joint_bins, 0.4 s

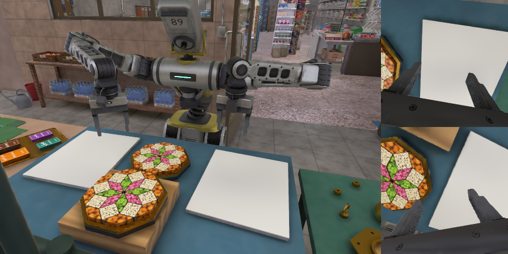R joints 122 32 -114 98 -64 81 19, 443 -130 155, 0 1 -100, 64 -77 0, 80. L joints 119 71 -99 132 -71 97 -125, 306 253 156, 0 -1 -100, 11 99 -1, 80. Torso joints 365. Base. Camera 1028 349 518, -85 -29 -44, -32 95 0

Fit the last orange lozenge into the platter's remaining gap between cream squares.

129 129 128 128 128 129 129 186 128 128 128 128 128 128 128 185 128 128 128 128
